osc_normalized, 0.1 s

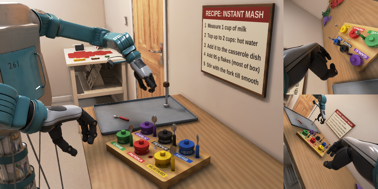R 476 -301 232, 18 30 -94, 47 81 35, 28, tips 15 26 125, 24 68 125, 6 69 125. L 527 216 200, 19 24 -95, -75 66 2, 8, tips 18 -30 106, 18 -64 108, 6 -43 74. Base. Camera 762 -817 530, -24 92 -31, 97 23 -5

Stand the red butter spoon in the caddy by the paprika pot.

[0.000, 0.000, 0.000, 0.000, 0.000, 0.000, 0.42, 0.000, 0.000, 0.000, 0.000, 0.000, 0.000, 0.000, 0.000, 0.000, -0.073, 0.094, -0.028, -0.056, 0.026, 0.178, 0.82, 0.000, 0.000, 0.000, 0.000, 0.000, 0.000, 0.000, 0.000, 0.000, 0.000, 0.000, 0.000]
